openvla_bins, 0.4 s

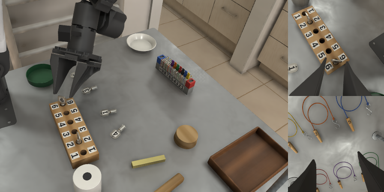R 236 232 360, -15 67 73, -43 -70 56, 75. L -173 -11 615, -21 97 8, -97 -22 13, 34. Camera 1369, 11 -69 -72

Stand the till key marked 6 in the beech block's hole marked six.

128 128 128 128 128 128 255 131 104 111 151 149 102 114
